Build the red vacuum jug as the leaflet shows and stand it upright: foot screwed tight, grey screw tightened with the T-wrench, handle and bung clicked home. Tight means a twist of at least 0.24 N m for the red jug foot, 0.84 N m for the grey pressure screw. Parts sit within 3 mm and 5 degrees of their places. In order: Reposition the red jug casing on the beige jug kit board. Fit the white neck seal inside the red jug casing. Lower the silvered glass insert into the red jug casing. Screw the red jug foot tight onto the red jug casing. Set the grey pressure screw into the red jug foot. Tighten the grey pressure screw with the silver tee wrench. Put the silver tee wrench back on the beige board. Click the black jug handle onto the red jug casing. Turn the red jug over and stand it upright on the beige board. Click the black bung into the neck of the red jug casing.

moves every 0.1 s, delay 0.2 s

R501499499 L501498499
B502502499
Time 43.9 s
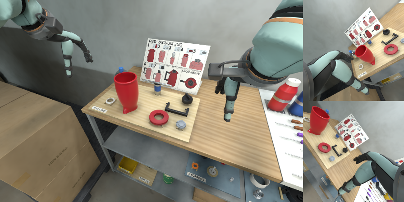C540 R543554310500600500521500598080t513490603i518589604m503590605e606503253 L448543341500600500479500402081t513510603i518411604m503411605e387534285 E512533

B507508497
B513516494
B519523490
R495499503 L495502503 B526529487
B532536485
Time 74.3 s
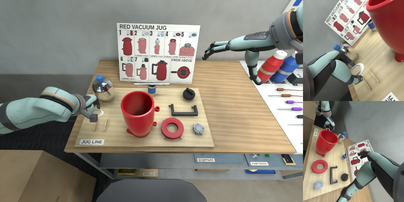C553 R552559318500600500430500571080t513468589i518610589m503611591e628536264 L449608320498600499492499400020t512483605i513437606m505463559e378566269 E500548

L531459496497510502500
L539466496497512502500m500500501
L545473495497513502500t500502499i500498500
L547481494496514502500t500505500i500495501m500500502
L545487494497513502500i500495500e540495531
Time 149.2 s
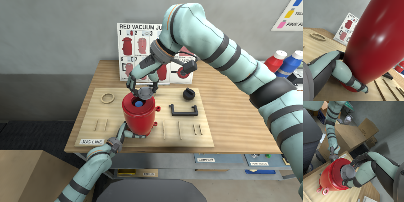C553 R494577317501600499402500480039t513508605i520561606m505560605e577567305 L490633316593524529530500405081t512507604i518408602m504414606e421623217 E500548

Rt500515498i500492498
hold
hold
hold
hold
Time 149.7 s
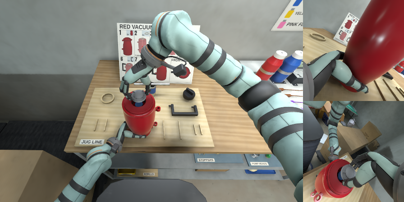C553 R490581317500600500403500475039t512508604i521561605m505560605e573570305 L490633316593524529530500405081t512508604i518408602m504414606e421623217 E500548

R501499499 Lt502476503
hold
R501499498
hold
R501499499
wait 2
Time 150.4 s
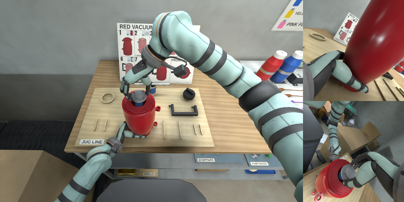C553 R491581317500600500403500475039t512508604i521561605m505560605e573570305 L490633316593524529530500405081t512507604i518408602m504414606e421623217 E500548

hold
Rt502515499
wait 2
R499503499
R497507499
R498507499500500501500
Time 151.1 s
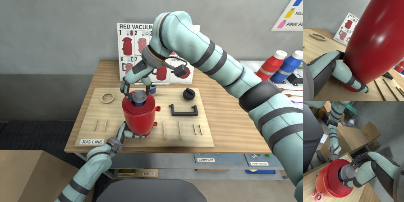C553 R491581317500600500403500475039t513508605i521561605m505560605e573570305 L490633316593524529530500405081t512507604i518408602m504414606e421623217 E500548

R499506499
R499505498
R500503498
R501501499
hold
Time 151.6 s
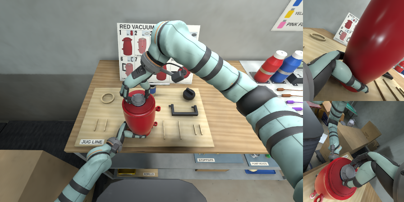C553 R490586317499600499403499475039t513508605i521561605m505560605e573574304 L490633316593524529530500405081t512507604i518408602m504414606e421623217 E500548

hold
R500500499t501508500i499496500m500496499
Rt499500500i500499500m500499500
Rt500499500i500501500m500501500
Rt500499500i500502500m500502500
Rt500499500i500503500m500503500
Rt500497500i500504500m500503500
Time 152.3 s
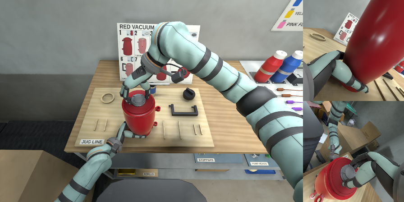C553 R490586317499600499403499475042t513506605i521561605m505561605e573574304 L490633316593524529530500405081t512507604i518408602m504414606e421623217 E500548

Rt500493500i500512500m500511500
Ri499514500m500512500
Ri499512499m500511499
Rm500507500
Rt500503500i500498500m500502500
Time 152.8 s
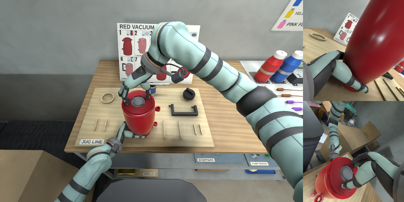C553 R490586317499600499403499475057t513501605i521572606m505570605e573574303 L490633316593524529530500405081t512507604i518408602m504414606e421623217 E500548

Rm500499501
Rt500504500i500496501
Rt500504500m500498500
Rt500504500i500497500m500497500
Rt500509500i500494500m500495500
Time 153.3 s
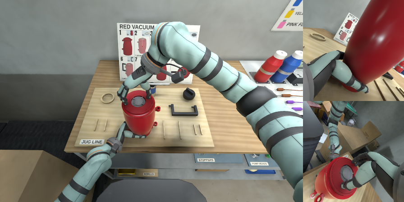C553 R490586317499600500403499475059t513503605i520574605m505575605e573574303 L490633316593524529530500405081t512507604i518408602m504414606e421623217 E500548

Rt500514500i499492500m500492500
Rt500514499i499495500m500493499
R500494499t500510500m500497500
R500483499t500499500i500504500m500504500
R500476499t500488500i501509500m500509501
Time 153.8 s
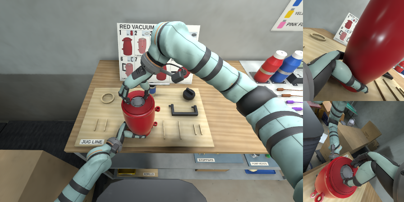C553 R490586317499600500403499475039t513515604i519566605m505567605e573574304 L490633316593524529530500405081t512507604i518408602m504414606e421623217 E500548

R500475499t500486500i501509500m500509500
R501481499
hold
Ri500501500
hold
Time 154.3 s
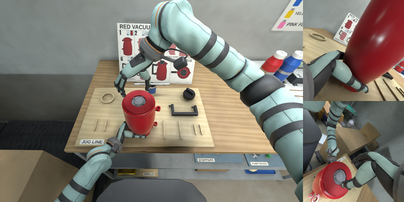C553 R490575317499600500403499475060t513503605i520576606m505576605e573566306 L490633316593524529530500405081t512507604i518408602m503414606e421623217 E500548

hold
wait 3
R501491502500503500500
R502486506500507500500
R504489510500512500500
R505495514500516500500e505499499
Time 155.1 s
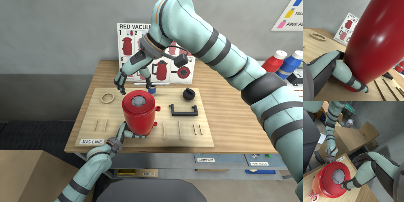C553 R490573318499600499402499479062t513502605i520576606m505577605e573565306 L490633316593524529530500405081t512507604i518408602m503414606e421623217 E500548

R505498517500518500500
R505499518500518500500
R505498518500518500500
R505498517501519500500
R505499517501519500500
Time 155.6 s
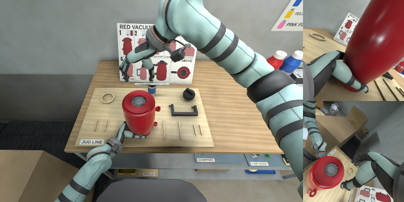C553 R493572329499600499401499513062t513502605i520576606m505577605e577562306 L490633316593524529530500405081t512507604i518408602m503414606e421623217 E500548

R505499518501519500500
R505499518500519500500
R505500517500518499500
R505502517501518499500e499500501
R505505517501519500500
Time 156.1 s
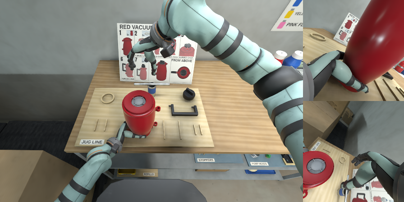C553 R495572338499600499411500545062t513502605i520576606m505577605e579559306 L490633316593524529530500405081t512507604i518408602m503414606e421623217 E500548

R505507517500519500500
R505508516500518500500
R505512516501519500500
R505515516501519500500
R504517516501518500500
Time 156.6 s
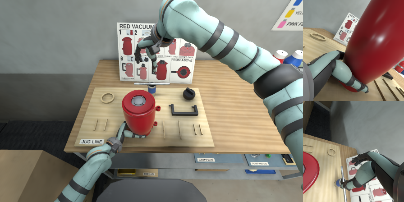C553 R498576348499600499432500574062t513502605i520576606m505577605e578558306 L490632316593524529530500405081t512507604i518408602m504414606e421623216 E500548

R504519516501518499500
R505523515500519499500 Lt500477503i502510503
R505526515500519500500
R504529514501519500500
R504532514501518500500
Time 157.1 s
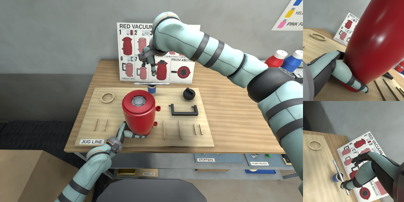C553 R500588358500600499463501593062t513502605i520576606m505577605e575561306 L490632316593524529530500405081t512508604i518408602m504414606e421623216 E500548

R504534513501517500500
R503533511501516500500
R502527508500512500500
R502520505500508500500
R502510502501505500500 Lt502476503i500509503
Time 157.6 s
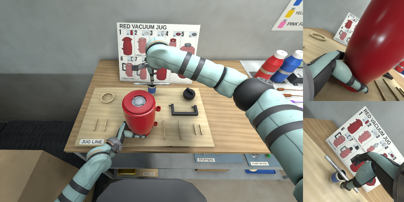C553 R502606365500600499495501600062t513502605i520576606m505577605e569569306 L490632315593524529530500405081t512508604i519409602m504414606e421623216 E500548

hold
hold
hold
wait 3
R500507499
R500515498
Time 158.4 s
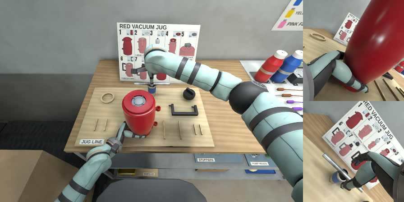C553 R502611367500600500501500600062t513502605i520576606m505577605e567571305 L490632316593524529530500405081t512507604i518408602m504414606e421623216 E500548

R500518498
R500518498
R501517499
R501514499
R500507498
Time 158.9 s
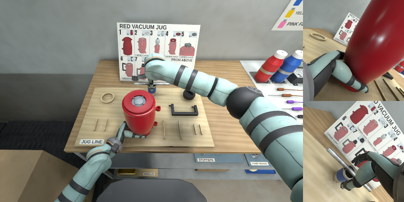C553 R502620366500600500501500600062t513502605i520576606m505577605e566575304 L490632316593524529530500405081t512507604i518408602m504414606e421623216 E500548

hold
R501499499
hold
Rt500502500i500498500m500497500
Rt500505500i500496500m500495500
Rm500495500
Rt500505500i500496500m500495500
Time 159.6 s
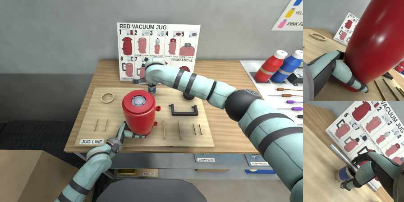C553 R502623366500600500501500600060t513503605i520575606m505575605e566577303 L490632316593524529530500405081t512507604i518408602m504414606e421623216 E500548

Rt500504500i500496500m500495500
Rt500504500i500496500m500495500
Rt500504500i500495500m500495500
Rt500504500i500495500m500495500
Rt500504500i500495500m500495500
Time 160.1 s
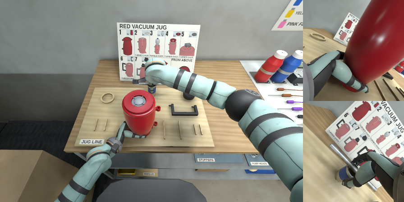C553 R502623366500600500501500600047t513509605i520570606m505568605e566577303 L490632316593524529530500405081t512507604i518408602m504414606e421623216 E500548

Rt500504500i500495500m500500501
Rt500504500i500494500m500501500
Rt499504500i500499500
Rt500504499i499497499m500496499
Rt501511498i499493498m500492498
Rt501519496i499488498m500489498
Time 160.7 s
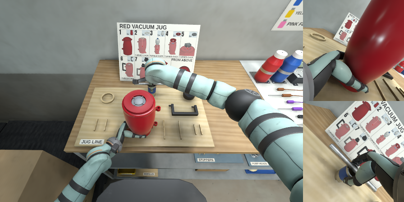C553 R502623366500600500501500600037t513515605i520564606m505565605e566577303 L490632315593524529530500405081t512507604i518408602m504414606e421623216 E500548

Rt501520496
Rt501517496
Rt501514497i499491498m500493498
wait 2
R500488498500499500500
R500476497500497500500
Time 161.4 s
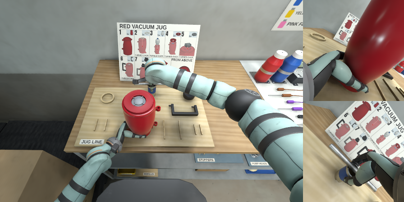C553 R502623366500600500501500600035t513515604i521563605m505563605e566577303 L490632315593524529530500405081t512507604i518408602m504414606e421623216 E500548

R500468496500493500500t501517496i498490498m500492497
R499463494500489500500t502519496m499491497
R499461492500486500500t502521495i498489498m499490497
R499460491500483500500
R499459490500482500500
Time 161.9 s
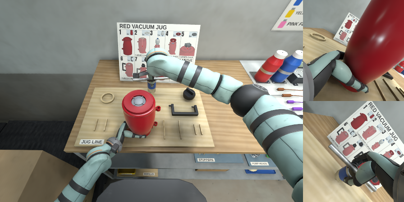C553 R502609364500600500488500599034t513515604i520562605m505562605e571571304 L490632315593524529530500405081t513507604i518408602m504414606e421623216 E500548

R498460490500482500500
R498461490500482500500
R498462490499482500500
R498464490499482500500
R498468489500481500500
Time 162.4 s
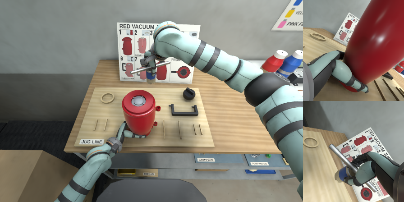C553 R501591360500600500458500591034t513515604i520562605m504562605e576564306 L490632315593524529530500405081t513507604i518408602m504414606e421623216 E500548

R498472488500481500500
R498475488500482500500
R498477488500482501500
R498480487499482501500
R497483487499482500500
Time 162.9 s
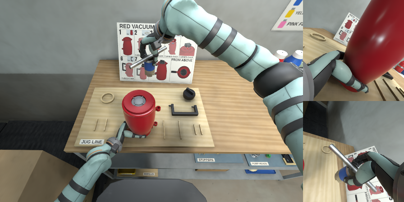C553 R500575354500600500427500568034t513515604i520562605m504562605e578556306 L490632315593524529530500405081t513507604i518408602m504414606e421623216 E500548

R497485487500482500500
R497486486500482500500
R497487485500482500500
R497489485500482500500t500520495
R497492486499482500500
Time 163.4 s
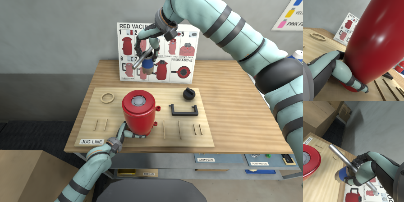C553 R498568348500600500410500543034t513515604i520562605m504562605e577555307 L490632315593524529530500405081t513507604i518408602m504414606e421623216 E500548

R497493485499482500500
R498493485500482500500
R498494485500482500500
R497496485500482500500
R496497484499482500500
